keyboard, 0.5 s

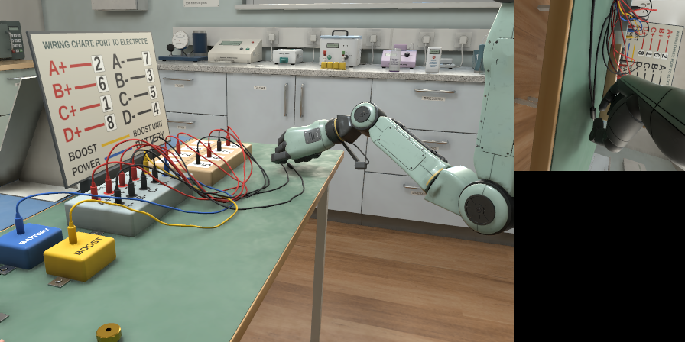R 91 344 1175, -27 56 78, -95 -3 -30, 8, tips 22 37 128, 24 76 131, 8 52 89, -13 49 79. Base. Camera 1084, 0 30 95, 100 -1 0

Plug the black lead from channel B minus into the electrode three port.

> d13 f8 w4 x1
